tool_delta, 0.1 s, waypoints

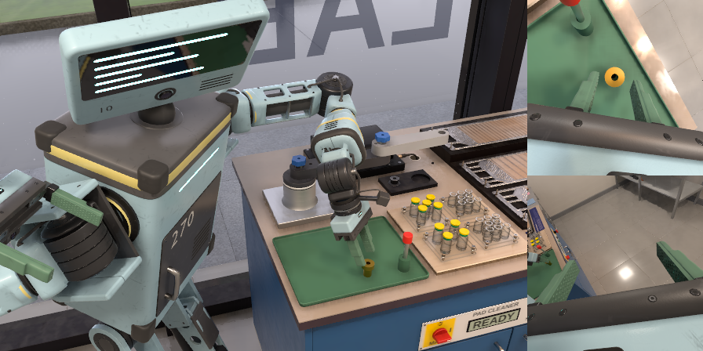R -275 411 522, 88 42 -22, -23 -4 -97, 110. L 193 794 918, 31 93 -20, -53 0 -85, 45. Base. Camera 860, -3 52 85, 100 5 0

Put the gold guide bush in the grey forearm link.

R500500500500500500500 L500500509 B500500500
